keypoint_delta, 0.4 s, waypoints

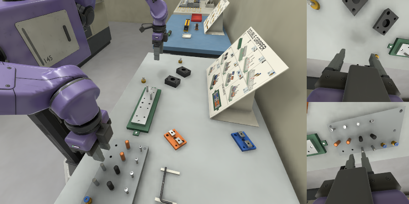R -144 365 194, 0 100 0, -23 0 -97, 23. L 28 349 772, 0 100 0, -27 0 -96, 76. Base. Camera 471, 0 68 73, 100 0 0

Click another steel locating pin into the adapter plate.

R493555485498501498498500498 L501501501 B500500500
